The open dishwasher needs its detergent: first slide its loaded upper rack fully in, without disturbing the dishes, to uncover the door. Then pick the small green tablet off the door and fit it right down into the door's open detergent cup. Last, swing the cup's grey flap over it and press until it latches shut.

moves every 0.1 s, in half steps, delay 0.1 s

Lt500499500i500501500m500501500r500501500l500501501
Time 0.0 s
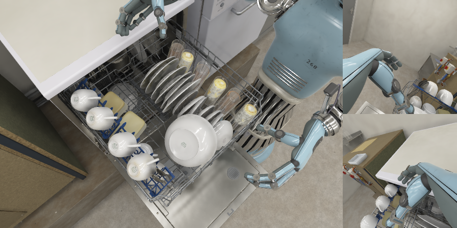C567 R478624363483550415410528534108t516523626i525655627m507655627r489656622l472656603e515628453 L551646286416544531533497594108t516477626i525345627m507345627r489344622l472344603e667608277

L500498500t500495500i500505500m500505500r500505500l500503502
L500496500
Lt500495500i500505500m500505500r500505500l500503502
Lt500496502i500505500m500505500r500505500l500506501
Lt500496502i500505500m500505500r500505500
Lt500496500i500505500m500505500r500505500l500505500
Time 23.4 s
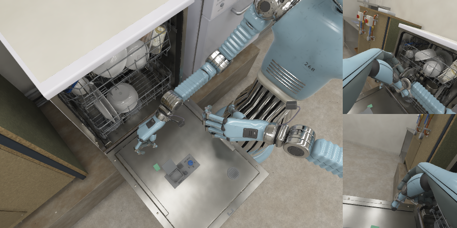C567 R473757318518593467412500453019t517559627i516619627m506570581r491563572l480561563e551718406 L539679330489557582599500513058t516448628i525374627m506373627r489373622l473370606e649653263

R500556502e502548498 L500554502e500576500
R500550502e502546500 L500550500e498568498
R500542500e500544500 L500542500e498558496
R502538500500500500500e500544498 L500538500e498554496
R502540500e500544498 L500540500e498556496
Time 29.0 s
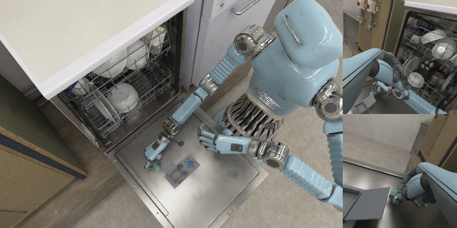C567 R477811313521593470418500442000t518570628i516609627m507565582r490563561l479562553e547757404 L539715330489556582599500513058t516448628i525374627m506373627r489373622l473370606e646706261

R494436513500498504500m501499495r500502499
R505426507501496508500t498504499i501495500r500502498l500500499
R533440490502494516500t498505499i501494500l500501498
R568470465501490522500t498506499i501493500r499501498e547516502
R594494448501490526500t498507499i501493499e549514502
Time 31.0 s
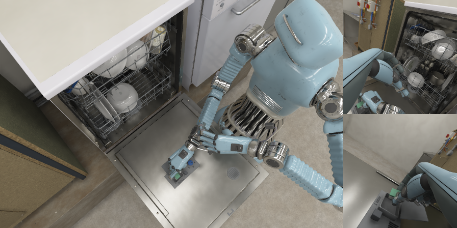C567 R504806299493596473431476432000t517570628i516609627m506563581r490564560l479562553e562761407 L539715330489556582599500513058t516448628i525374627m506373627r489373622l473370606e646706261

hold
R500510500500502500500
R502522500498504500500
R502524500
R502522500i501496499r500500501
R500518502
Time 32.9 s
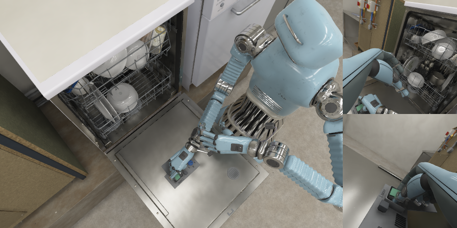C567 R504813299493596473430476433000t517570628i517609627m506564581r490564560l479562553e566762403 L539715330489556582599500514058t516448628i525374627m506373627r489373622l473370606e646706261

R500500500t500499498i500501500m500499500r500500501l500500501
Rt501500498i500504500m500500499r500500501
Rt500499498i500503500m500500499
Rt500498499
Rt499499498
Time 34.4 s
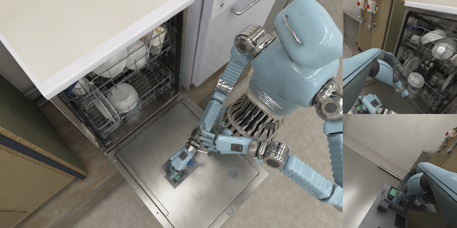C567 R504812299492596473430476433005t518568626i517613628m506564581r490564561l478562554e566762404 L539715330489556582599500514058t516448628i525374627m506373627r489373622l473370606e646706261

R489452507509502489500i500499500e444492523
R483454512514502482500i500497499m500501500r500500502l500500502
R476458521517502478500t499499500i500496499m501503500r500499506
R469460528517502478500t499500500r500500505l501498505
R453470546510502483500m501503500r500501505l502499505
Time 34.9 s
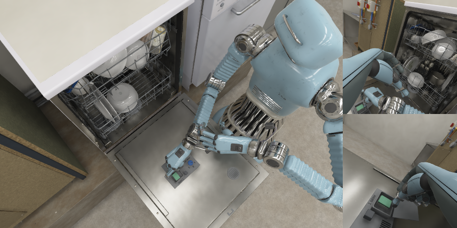C567 R500801304505599484426493433007t518566627i516613627m506565581r491563564l478561556e550758408 L539715330489556582599500513058t516448628i525374627m506373627r489373622l473370606e646706261

R441486564503500490500r500501504l502500505
R443510563499500494500m500502500l502500503
R454528550498500496500m500502500r500500502l501500502
R471536530r500500502l501500502
R489534511r500499502
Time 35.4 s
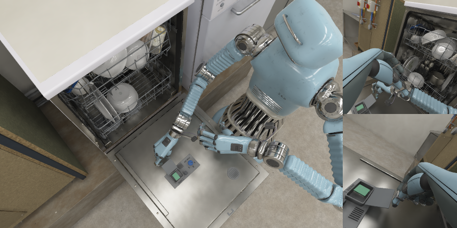C567 R487802318513598486426500433007t518566627i516612627m507567581r491564570l480560562e542754419 L539715330489556582599500513058t516448628i525374627m506373627r489373622l473370606e646706261

R499522504
hold
L500498502
hold
R502500500
hold
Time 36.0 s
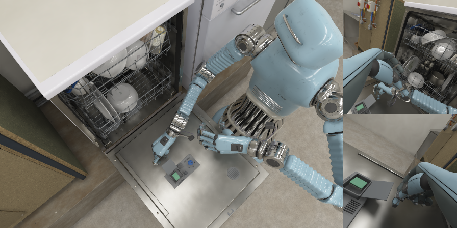C567 R487806319513598486426500433007t517566627i516612627m507568581r491563571l480560563e542754418 L539715330489556582599500514058t516448628i525374627m506373627r489373622l473370606e646706261

R507494491t498504502i500495500
R519484475t499504499m500502500r499500500
R532474464t499505499i500495500
R537468459t499502499i500499500
R541470455498500498500t500501501i501498500m500500498r500500498l501500498e511506472
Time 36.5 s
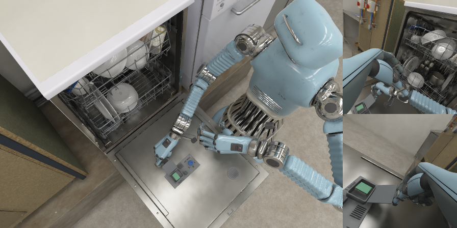C567 R491803314513598486425500433002t517570627i516608627m506569581r490563571l480560563e544756415 L539715330489556582599500513058t516448628i525374627m506373627r489373622l473370606e646706261

R542478452493500495500m500500496r500500496l501500497
R542492452491500491500m500500496l501500496
R543508454489500489500t499499500i500494499m500500496r500500496l501500497
R537524459487500490500t498499499i499497500m500501502r500500503l501500502
R530538466487500490500t498500498r500500503l501500502
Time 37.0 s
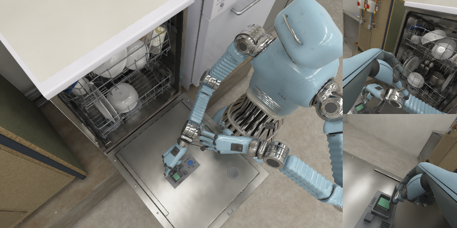C567 R503800300519596479425500433000t518573627i517605627m506568578r491563567l479561559e550758406 L539715330489556582599500514058t516448628i525374627m506373627r489373622l473370606e646706261

R523544475489500491500 L500500500
R514542486493500493500t498500499i500499500r500500502l501500502
R507536495496500497500t499500500
R502526498t500500501i500498500
R500516500
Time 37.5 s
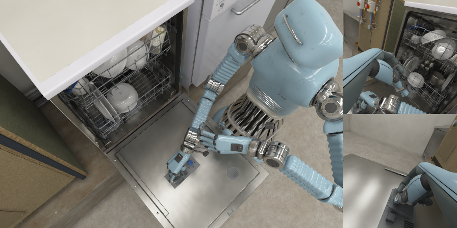C567 R508810295525592471426499433000t516573626i516606627m506568580r491563572l480560563e553759403 L539715330489556582599500513058t516448628i525374627m506373627r489373622l473370606e646706261

R500518504t500501501
Rm501501501
Rt499501500i500498500
hold
R502508502t498493502i500511500
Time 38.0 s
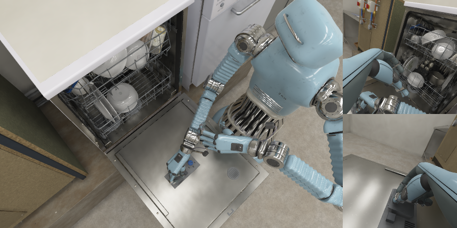C567 R508810295525592471426500433000t517574627i516606628m507570581r491563572l480560563e552759403 L539715330489556582599500513058t516448628i525374627m506373627r489373622l473370606e646706261

R504488501t499481500i499527499
R512464499496500497500t499465498i499542497l500501500
R525442491489500491500t500467500i501534498
R540440485484500486500t500466499i501522500
R554446479479500480500i501511501e508502513
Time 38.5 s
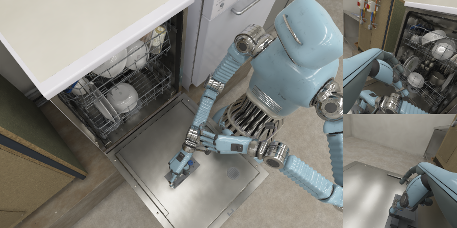C567 R514800293531589465426500433059t516535629i516650626m507569581r491563572l479561563e555760405 L539715330489556582599500513058t516448628i525374627m506373627r489373622l473370606e646706261

R560450476475500479500i500505501l501500500e502502516
R562452476475500477500t500494498e510504513 L500500500
R562456476475500479500e507502511
R558458477475498481500
R546466482482498482500t500499499
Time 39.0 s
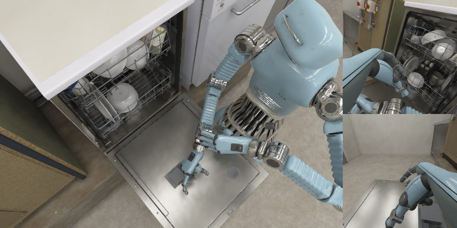C567 R531786285547571447426499433072t517524627i516655627m507569581r491563572l480561563e557760408 L539715330489556582599500513058t516448628i525374627m506373627r489373622l473370606e646706261

R533476488486500488500e500500502
R519484492491500493500e489498505
hold
hold
hold
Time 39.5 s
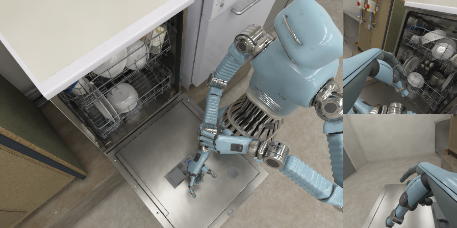C567 R535782283551564443426500433070t517526627i516655627m507569581r491563572l480561563e557760408 L539715330489556582599500513058t516448628i525374627m506373627r489373622l473370606e646706260

hold
hold
R502500500
hold
hold
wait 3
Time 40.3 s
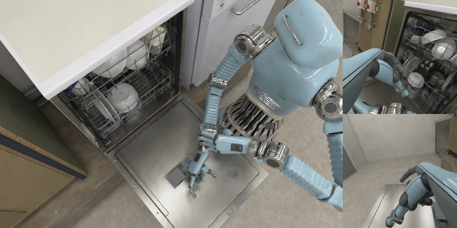C567 R536782283551564443426500433070t517526627i516655627m507569581r491563572l480561563e557760408 L539715330489556582599500513058t516448628i525374627m506373627r489373622l473370606e646706260

hold
hold
hold
hold
hold
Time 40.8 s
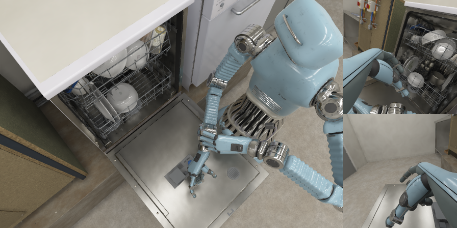C567 R536782283551564443426500433070t517526627i516655627m507569581r491563572l480561563e557760408 L539715330489556582599500514058t516448628i525374627m506373627r489373622l473370606e646706260

done
